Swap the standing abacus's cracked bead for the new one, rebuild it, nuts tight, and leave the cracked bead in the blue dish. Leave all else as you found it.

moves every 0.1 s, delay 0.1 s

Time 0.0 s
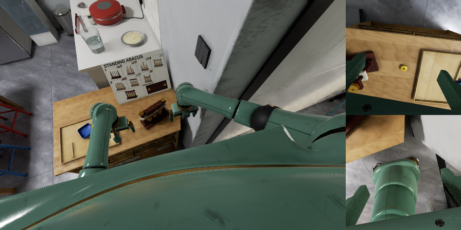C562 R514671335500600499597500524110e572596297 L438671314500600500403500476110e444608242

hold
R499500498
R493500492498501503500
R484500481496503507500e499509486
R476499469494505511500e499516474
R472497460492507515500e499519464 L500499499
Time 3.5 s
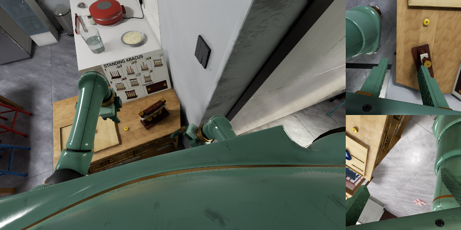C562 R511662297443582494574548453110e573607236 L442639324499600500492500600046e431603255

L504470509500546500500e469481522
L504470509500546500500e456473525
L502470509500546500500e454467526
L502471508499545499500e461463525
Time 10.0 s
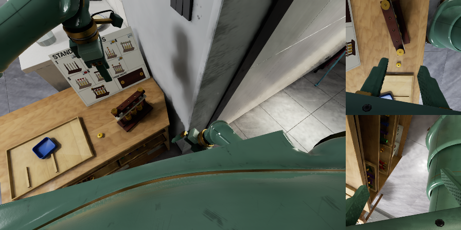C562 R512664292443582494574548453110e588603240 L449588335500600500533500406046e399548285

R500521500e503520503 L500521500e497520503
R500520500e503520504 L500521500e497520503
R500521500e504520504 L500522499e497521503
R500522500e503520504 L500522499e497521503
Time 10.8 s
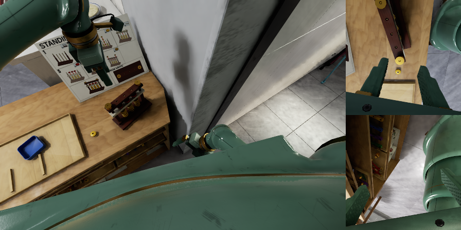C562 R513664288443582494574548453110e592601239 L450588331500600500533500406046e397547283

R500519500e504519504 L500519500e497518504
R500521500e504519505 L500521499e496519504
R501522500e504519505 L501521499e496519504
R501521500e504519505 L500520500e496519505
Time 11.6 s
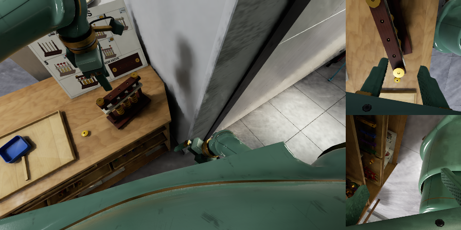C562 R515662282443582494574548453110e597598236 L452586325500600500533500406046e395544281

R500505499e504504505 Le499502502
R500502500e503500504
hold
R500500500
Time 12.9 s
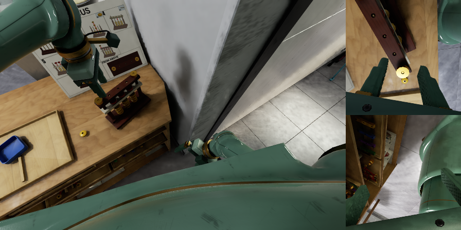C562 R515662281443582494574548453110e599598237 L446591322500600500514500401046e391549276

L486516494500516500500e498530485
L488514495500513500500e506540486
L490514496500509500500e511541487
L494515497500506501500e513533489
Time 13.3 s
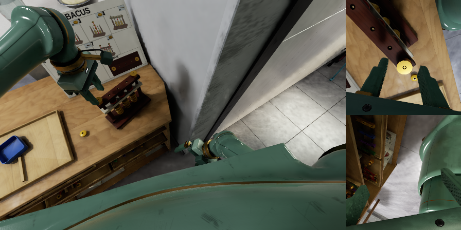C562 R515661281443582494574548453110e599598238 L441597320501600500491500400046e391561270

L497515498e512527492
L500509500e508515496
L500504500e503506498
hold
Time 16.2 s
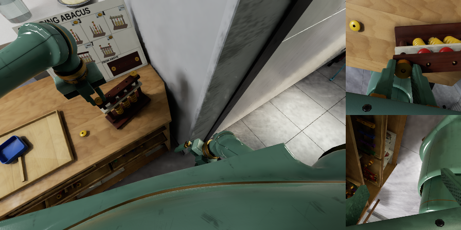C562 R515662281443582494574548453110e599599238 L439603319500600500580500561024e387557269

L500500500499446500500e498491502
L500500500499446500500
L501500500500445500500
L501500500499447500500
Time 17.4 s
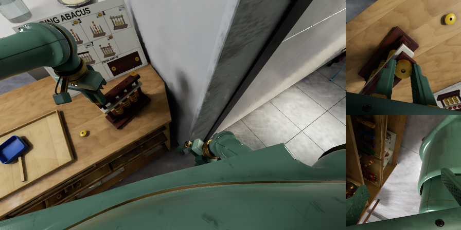C562 R515662281443582494574548453110e599599238 L439603319500600500401500514024e384543271

L500500501500447500500
L500500501499447500500
L500500500500446500500e501493502
L500500500500445500500
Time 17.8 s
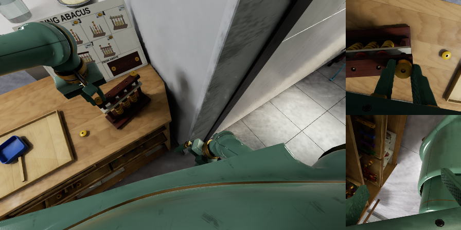C562 R515662281443582494574548453110e599599238 L439603319500600500420500441024e384538272

L501500500500446500500
L501500500500449500500
L501500500500460500500
L502500500500473500500e503487503
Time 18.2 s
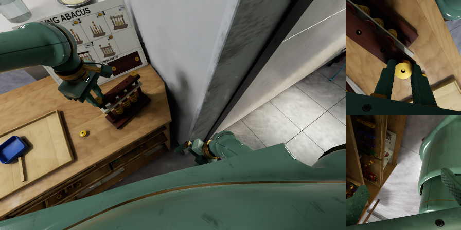C562 R515662281443582494574548453110e599599238 L439603319500600500482500402024e385535272

L503501499499480500500e510460509
L503501499499481499500e523433514
Re501500500 L502501500499481500500e533428514
L500500501500484500500e533447511
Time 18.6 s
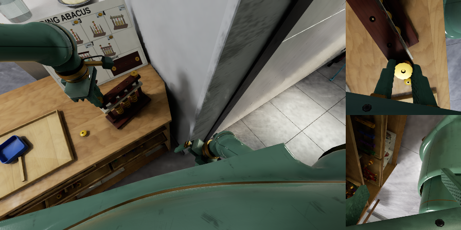C562 R515662281443582494574548453110e599599238 L439603319501600500513500401024e389519276

L499500501500491501500
hold
hold
L500499501501501501514
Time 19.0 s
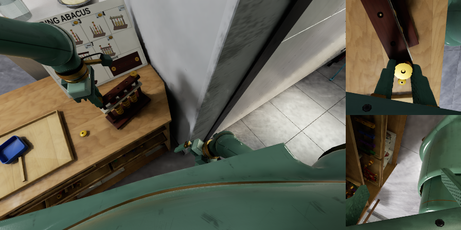C562 R515662281443582494574548453110e599599238 L439603319501600499524499403024e397506278

hold
hold
L500500499500500500500
L500500499500511500500
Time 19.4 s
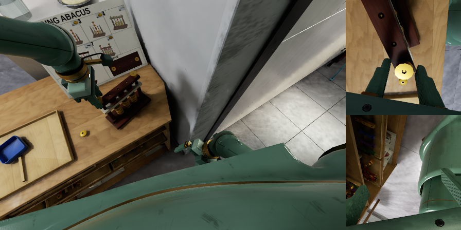C562 R515662281443582494574548453110e599599238 L439603319500600500524500403038e397505278

L500500499500532500500
L500500500500550500500
L500500500500556500500e486522496
L500500500500558500500
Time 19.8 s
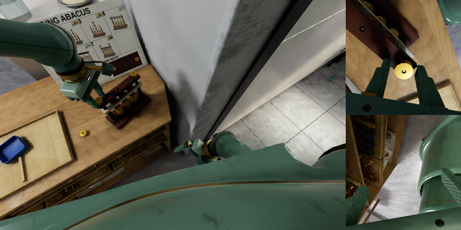C562 R515662281443582494574548453110e599599238 L439603319500600500474500404038e395509277

L500500499500557500500
L500500499500557500500
L500500500500558500500
L500500500500558500500
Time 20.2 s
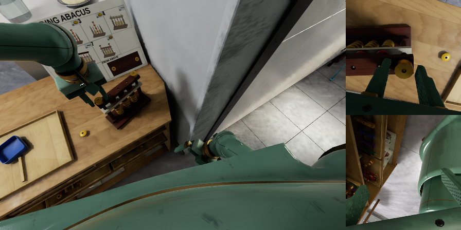C562 R515662281443582494574548453110e599599238 L439603319500600500411500455038e390517276

L500500500500557500500
L500500499500558500500
L500500500500558500500
L500499500501558499500
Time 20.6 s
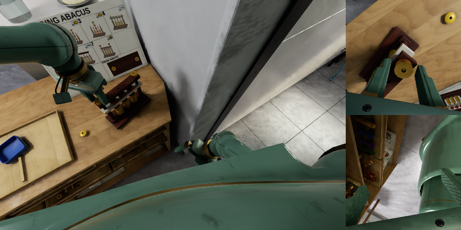C562 R515662281443582494574548453110e599599238 L439603319500600500406500535038e388523275

L500499500501557499500
L500500499500557500500
L500500499500558501500
L500500500500558500500
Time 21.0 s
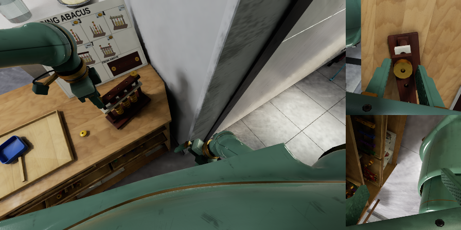C562 R515662281443582494574548453110e599599238 L439603319500600500464500593038e386528274

L500500500501557500500
L500500500501557500500
L500500500501558500500
L500500500500557500500
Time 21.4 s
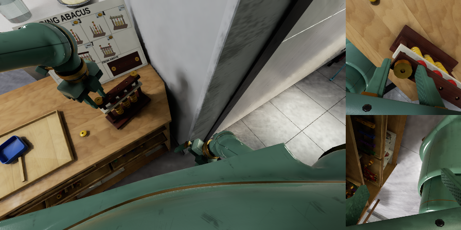C562 R515662281443582494574548453110e599599238 L439603319500600500544500590038e385533273

L500500499500557500500
L500500499500556500500
L500500500501557500500
L500499500501558500500
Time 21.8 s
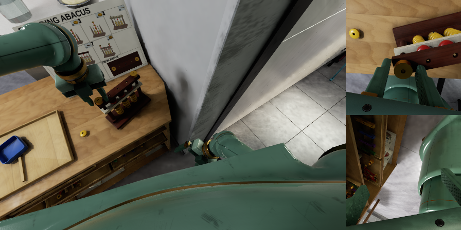C562 R515662281443582494574548453110e599599238 L439603319500600500596500528038e385538272

L500499499500558500500
L500500499500557500500
L500500500500557500500e500508499
L500500500500557500500
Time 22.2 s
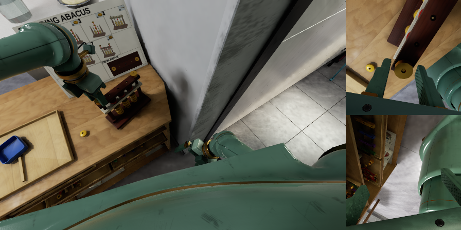C562 R515662281443582494574548453110e599599238 L439603319500600500585500447038e385543271

L501500500500558500500
L500500500500550500500
L500499500500536500500
L501499499500526499500e505526496
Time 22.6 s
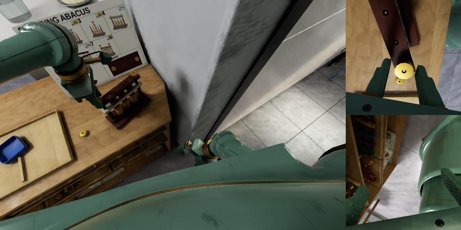C562 R515661281443582494574548453110e599598238 L439603319500600500525500403038e385547271

L501499499500521500500e515554491
L499501499500519500500e524565490
L499502500500519500500e527556491
L499502500500513500500e519533495
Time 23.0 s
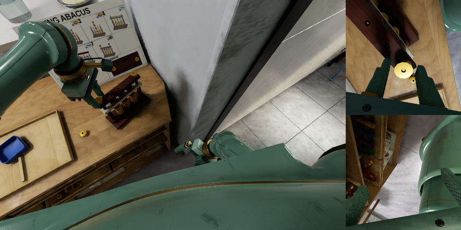C562 R515662281443582494574548453110e599598238 L439603319501600500494500400038e390564268

hold
hold
hold
L500500500500500501462
hold
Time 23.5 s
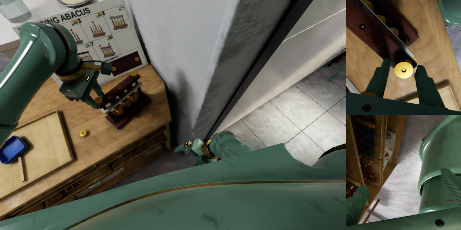C562 R515662281443582494574548453110e599598238 L439603319501600500486500401038e395573266

hold
hold
L500499500500491500500
L501499500500470500500
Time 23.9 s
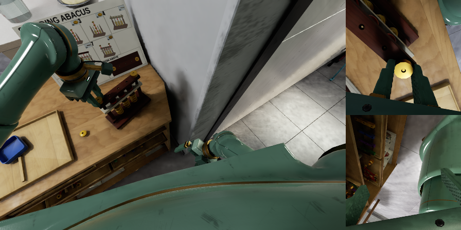C562 R515662281443582494574548453110e599599238 L439603319500600500486500401026e395573267

L501499500500451500500e492489501
L500499500500444500500
L500499500500443500500
L500499500500442500500
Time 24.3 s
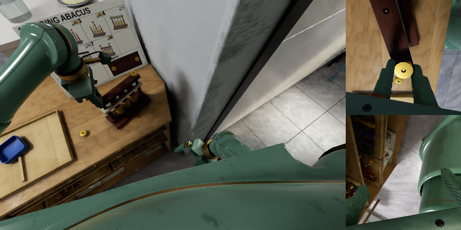C562 R515662281443582494574548453110e599599238 L439603319500600500543500410026e392569267

L500499500500443500500e494487502
L500499500500442501500
L500499501500443501500
L500499501499443500500
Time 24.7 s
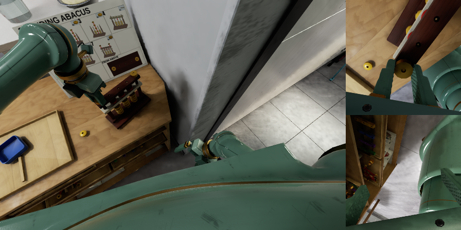C562 R515662281443582494574548453110e599599238 L439603319500600500596500472026e389563268

L501499500500443500500e497489503
L501499500500442500500
L500499500499443500500
L500499500499443500500
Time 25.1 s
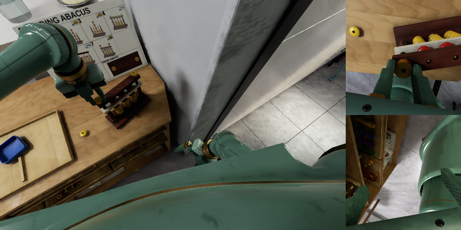C562 R515662281443582494574548453110e599599238 L439603319500600500586500552026e387557269

L500499500500443500500
L500499500500442500500
L500499500499443500500e498490502
L500499499499442500500
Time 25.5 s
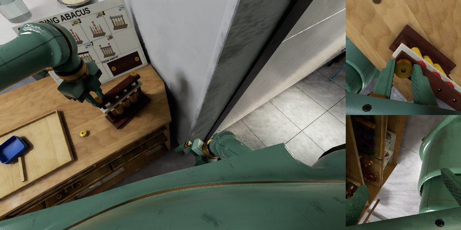C562 R515662281443582494574548453110e599599238 L439603319500600500520500598026e386552270

L500499499499442500500
L500498499499443500500
L500498499499443500500
L500498499499442500500
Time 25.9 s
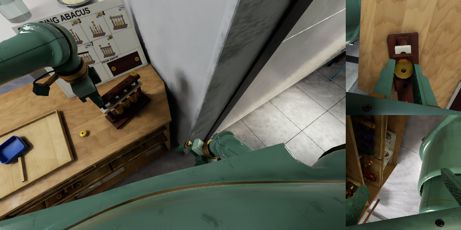C562 R515662281443582494574548453110e599598238 L439603319500600501441499581026e385547270

L500498499499443500500e499491501
L500498499499443499500
L501498499500442499500
L501498499500443500500
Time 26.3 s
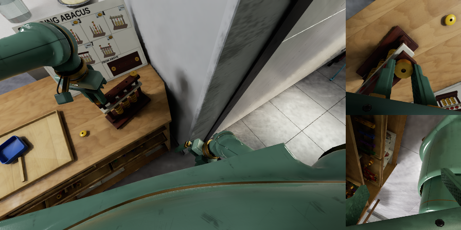C562 R515662281443582494574548453110e599598238 L439603319500600500400500509026e385543271

L501498499500443500500
L500499500500443500500
L500498500500443499500
L500498500500442500500
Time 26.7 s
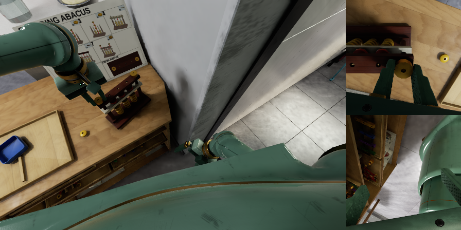C562 R515662281443582494574548453110e599599238 L439603319500600500426500433026e385538272

L500498500500448500500
L500499500500462500500
L502499500500473499500e503482503
L504499500500478499500e512452509
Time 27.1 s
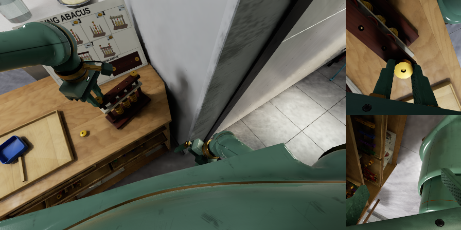C562 R515662281443582494574548453110e599599238 L439603319500600500488500401026e385533273

L503499500500479500500e526428514
Re499501500 L500499501500480500500e536428513
L498498502500486501500e528454508
hold
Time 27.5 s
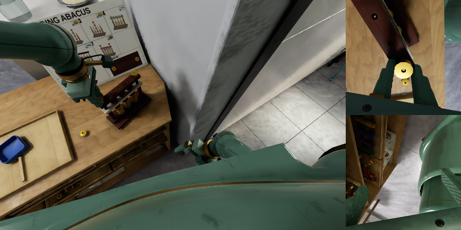C562 R515662281443582494574548453110e599599238 L439603319501600500519499402026e394510277

hold
hold
hold
hold
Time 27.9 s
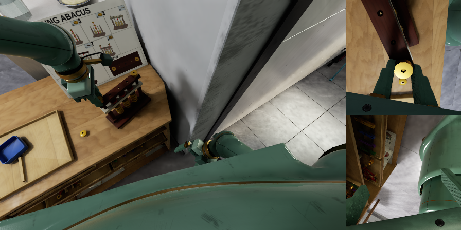C562 R515662281443582494574548453110e599599237 L439603319500600500524500403026e397506278

L500498499
L500497499
hold
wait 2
L500498499501500500515
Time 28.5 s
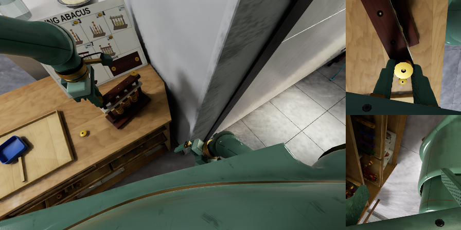C562 R515662281443582494574548453110e599599237 L439603319500600499524499403026e397506278

L500498499501500500512
hold
hold
L500500500500511500500
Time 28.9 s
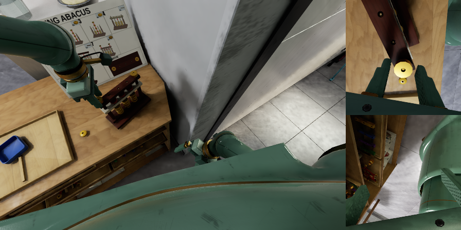C562 R515662281443582494574548453110e599599238 L439602319500600500524500403038e397505278

L500500500500532500500
L500500499500549500500
L500500499500557500500
L500499500500557500500e486525496
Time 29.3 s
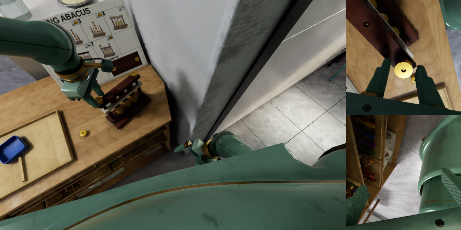C562 R515662281443582494574548453110e599599238 L439603319500600500484500401038e394509277

L500499500500557500500
L500500500500557500500
L500500500500557500500
L500500499500558500500
